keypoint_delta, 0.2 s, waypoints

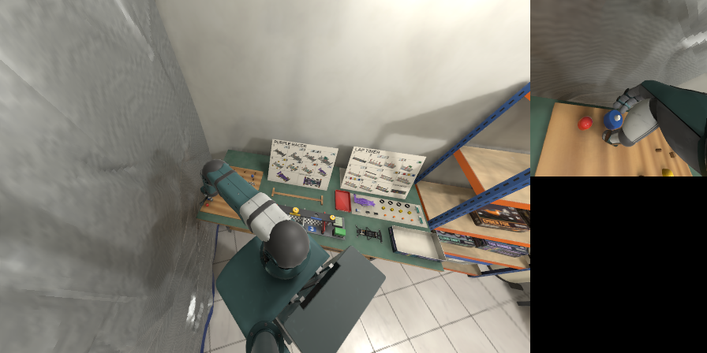R -371 1020 583, 1 100 2, -69 0 73, 46, tips 15 16 124, 24 77 126, 6 78 125. Base. Camera 1053, 0 81 59, 100 0 0

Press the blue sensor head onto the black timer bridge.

R500500500494499507506499494t500505501i500495500m500496501 B500500500
